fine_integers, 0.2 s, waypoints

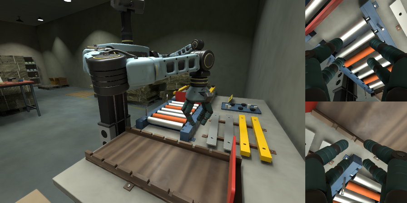R 470 -126 157, 0 0 -100, -81 -58 0, 22, tips 19 -19 131, 19 19 131, -19 19 131, -19 -19 131. L 333 421 260, 0 0 -100, 78 -62 0, 40, tips 19 28 131, 19 -28 131, -19 -28 131, -19 27 131. Base. Camera 575 -630 379, -49 83 -28, 86 50 -3
47009,-12635,15669,27919,-14392,-72,2245,1876,-1936,13132,1857,1929,13111,-1857,1896,13118,-1857,-1910,13097,33290,42052,26009,28249,13672,46,4000,1858,2801,13088,1857,-2819,13125,-1857,-2819,13125,-1857,2742,13138,0,0,0

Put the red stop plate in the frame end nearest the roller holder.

51573,-16131,15621,26254,-17229,57,2299,1874,-1957,13138,1857,1966,13121,-1857,1933,13128,-1857,-1907,13133,33296,42039,26011,28257,13676,39,3996,1857,2847,13140,1857,-2771,13146,-1857,-2771,13146,-1857,2778,13144,1,-3,0
